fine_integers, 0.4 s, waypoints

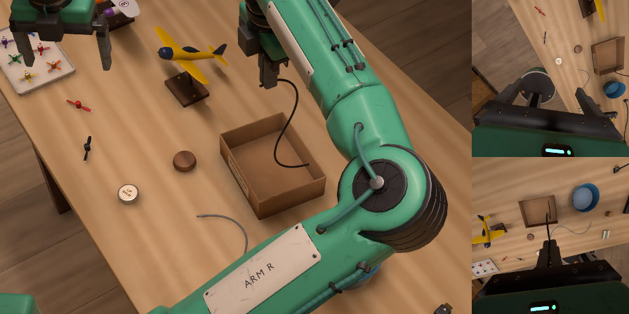R 575 -412 336, 1 -1 -100, -86 -51 0, 3. L 569 -102 364, 0 0 -100, 0 -100 0, 110. Camera -232 -430 1173, 61 5 -79, 7 -100 -1
57505,-41202,33639,27237,-15615,117,296,56894,-10216,36396,-31399,8,41,11000

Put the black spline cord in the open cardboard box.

57699,-41180,25037,27240,-15632,128,0,56884,-10216,36400,-31408,7,24,11000
